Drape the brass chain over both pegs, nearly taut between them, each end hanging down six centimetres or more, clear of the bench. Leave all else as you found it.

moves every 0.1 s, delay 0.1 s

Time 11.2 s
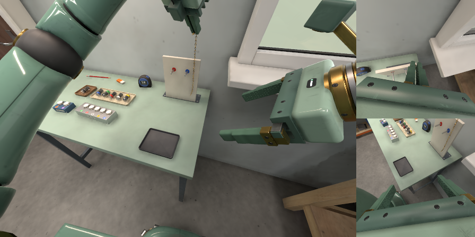C547 R532545295452573548559486580110e620541265 L515521367543573553577500436005e438524313

L478500506
L473502507
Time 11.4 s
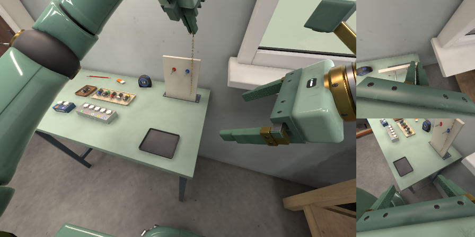C547 R532545295452573548559486580110e620541265 L511521368543573553577500436005e434524313

L468506508
L464511509
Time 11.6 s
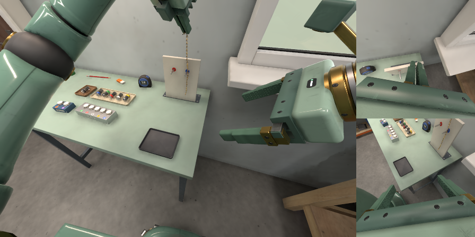C547 R531545295452573548559486580110e620541265 L507522370543573553577500436005e431525313

L462518510
L462523510499500500500
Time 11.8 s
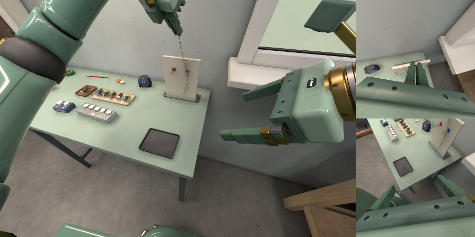C547 R532545295452573548559486580110e620541265 L499524372543573553577500436005e425527313

L466529508
L471534507
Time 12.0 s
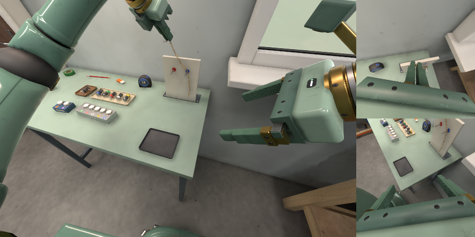C547 R531545295452573548559486580110e620541265 L489531375544573553577500437005e416534311

L476538505
L481541504e483531492
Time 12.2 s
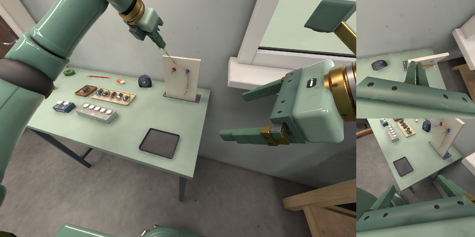C547 R532545295452573548559486580110e620541265 L485536376543573553577500437005e413537310

L488543502
L494545500
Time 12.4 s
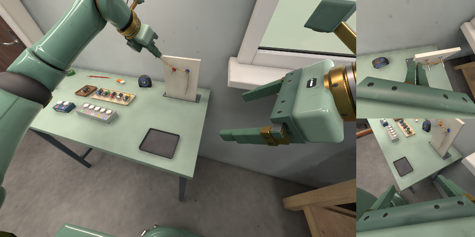C547 R532545295452573548559486580110e620541265 L480545377543573553577500437005e409543308

L501545497
L509543494
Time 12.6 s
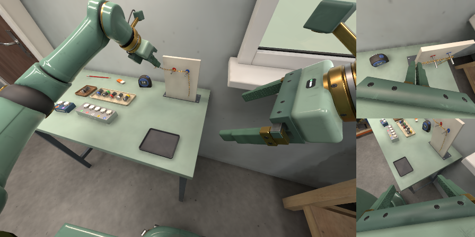C547 R532542292452573549560486579110e620538261 L480552375544573552577500436005e407547305

L517536493
L522529492
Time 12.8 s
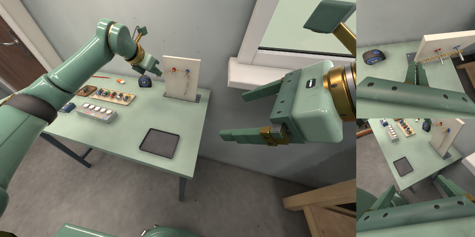C547 R532542292452573549560486579110e620538261 L482562374544573552577500436005e407552304

L523519492
L521512493
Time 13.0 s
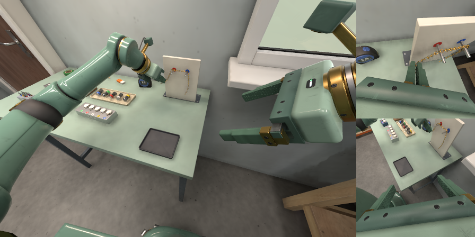C547 R532542292453573549560486579110e620538261 L486568373544573552577500436005e409556304

L515505495
L509502497
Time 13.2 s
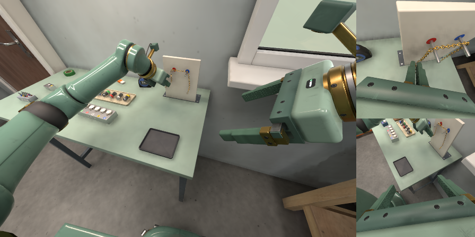C547 R532542292453573549560486579110e620538261 L491571372544573552577500436005e411557305

L505500498
hold
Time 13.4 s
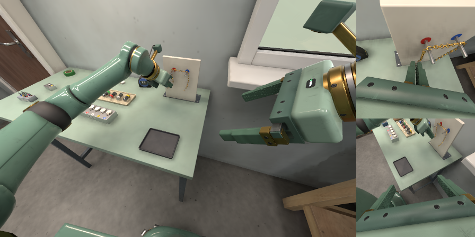C547 R531545295452573548559486580110e620541265 L492575373543573553578500437005e412561306

hold
hold
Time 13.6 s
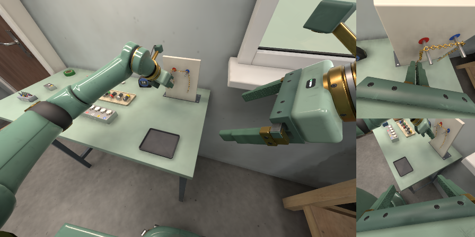C547 R532542292453573549560486579110e620538261 L494572371544573552577500436005e413558305

hold
hold
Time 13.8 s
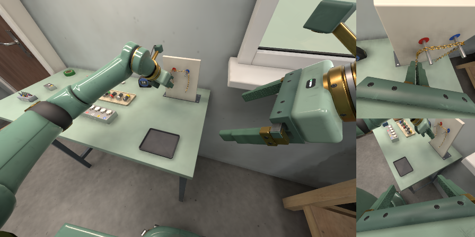C547 R532542292452573549560486579110e620538261 L493572371544573552577500436005e413558305

hold
L499500500
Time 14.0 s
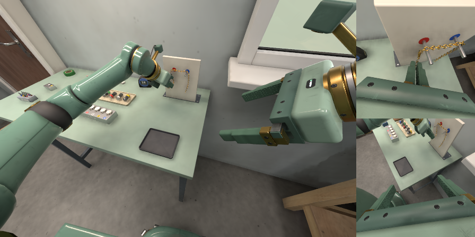C547 R532542292452573549560486579110e620538261 L493572371544573552577500436005e413558305

hold
L499499499
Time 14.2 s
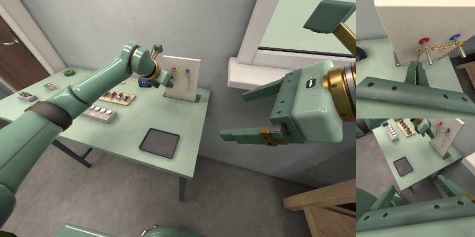C547 R532542292452573549560486579110e620538261 L493572371544573552577500436005e413558305

hold
hold
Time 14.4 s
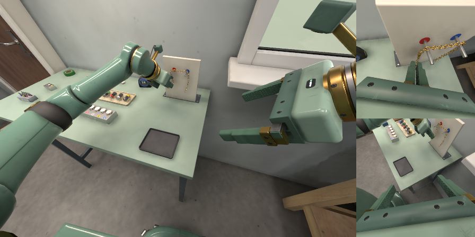C547 R532542292452573549560486579110e620538261 L493572371544573552577500436005e413558305

hold
hold
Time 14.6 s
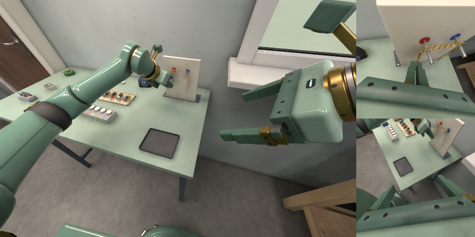C547 R532542292452573549560486579110e620538261 L493572371544573552577500436005e413558305

L500500500500500500519
hold
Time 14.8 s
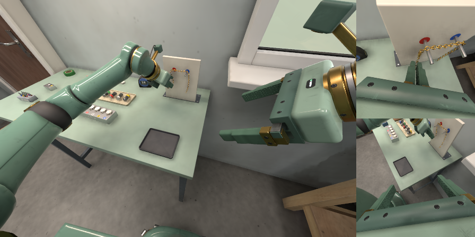C547 R532542292452573549560486579110e620538261 L493572371544573552577500436005e413558305

hold
L500499499
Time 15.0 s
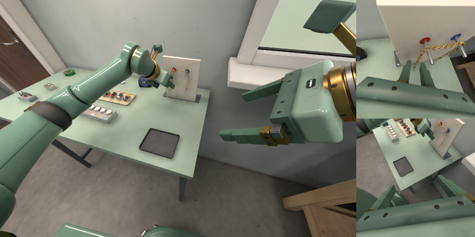C547 R532542292453573549560486579110e620538261 L493572371544573552577500436024e413558305

L500499498
L499499494500501500500
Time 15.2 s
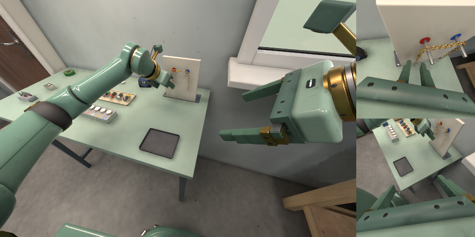C547 R532542292453573549560486579110e620538261 L493572371544573552577500436024e413558305

L496498487500502500500
L493497477500503500500
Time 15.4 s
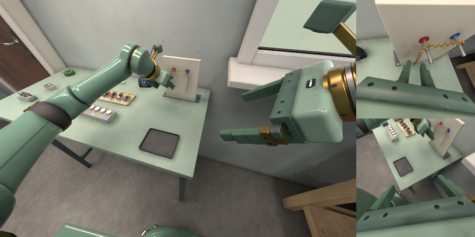C547 R532542292452573549560486579110e620538261 L493572369544573552576500435024e411558304

L491495468499504500540
L488492462499504500540
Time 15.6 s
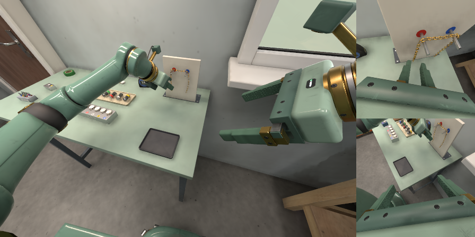C547 R532545295452573548559486580110e620541265 L490574368544573552576500435024e408561304

L483489460499504501540
L476485465499504501540
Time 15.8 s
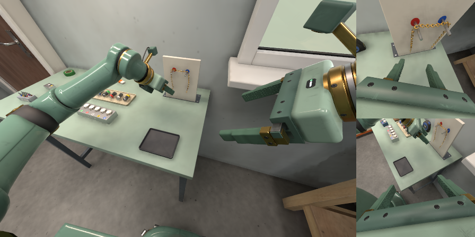C547 R532542292452573549560486579110e620538261 L489570358546574549573500432064e404557301

L470483474498504501528
L465483488498504501500
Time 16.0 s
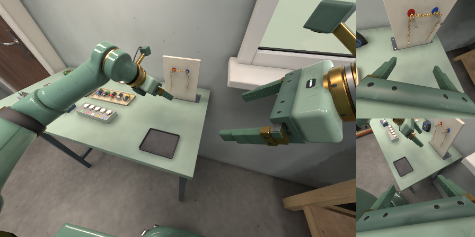C547 R532542292452573549560486579110e620538261 L484567350547574548571500430105e397556298

L465485498499504500500
L473490502499503500500
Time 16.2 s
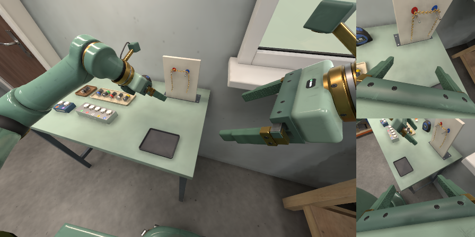C547 R532542292452573549560486579110e620538261 L475563347548575545569500427110e389552292

L483495503
L492497502
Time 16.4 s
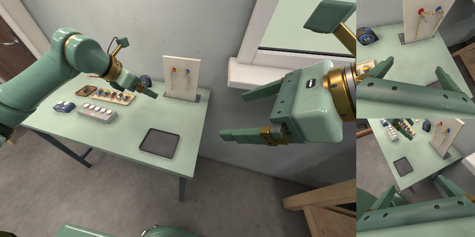C547 R532542292452573549560486579110e620538261 L470561348549575544567500426110e386551290

hold
hold
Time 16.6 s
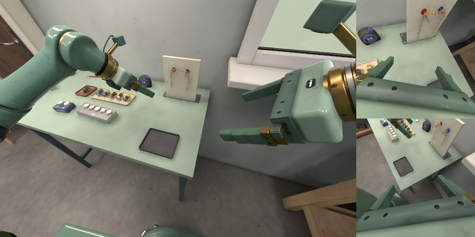C547 R532542292452573549560486579110e620538261 L469561348549575544567500426110e386551290

hold
hold
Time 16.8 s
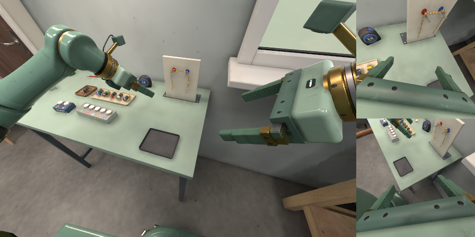C547 R532542292452573549560486579110e620538261 L468561348549575544567500426110e386551290

hold
hold
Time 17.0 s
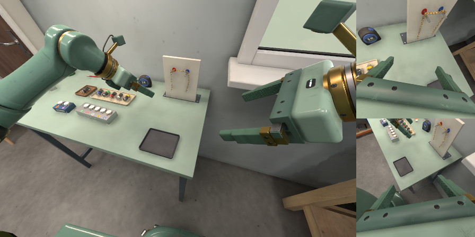C547 R532542292453573549560486579110e620538261 L468561348549575544567500426110e386551290

hold
hold
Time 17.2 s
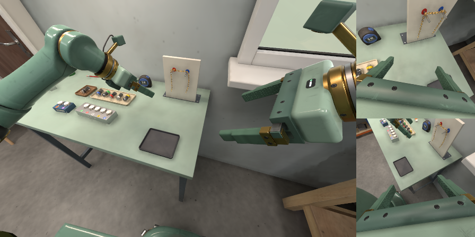C547 R532542292453573549560486579110e620538261 L468561348549575544567500426110e386551290

hold
hold
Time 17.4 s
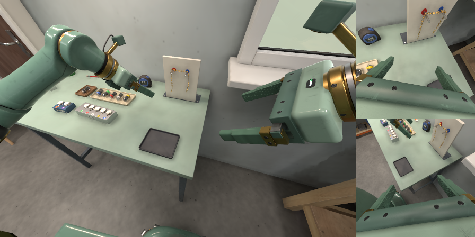C547 R532542292453573549560486579110e620538261 L468561348549575544567500426110e386551290

hold
hold
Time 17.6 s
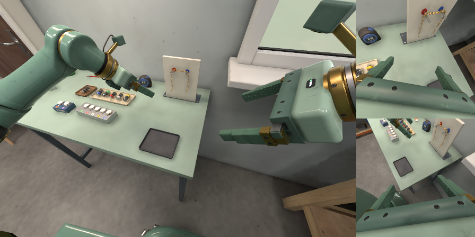C547 R532542292452573549560486579110e620538261 L468561348549575544567500426110e386551290

hold
hold
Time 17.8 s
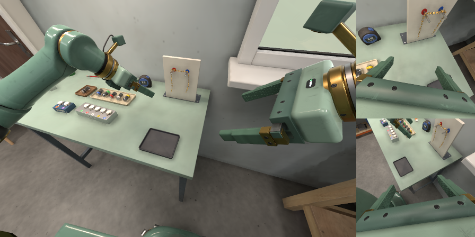C547 R532542292452573549560486579110e620538261 L469561348549575544567500426110e386551290

done
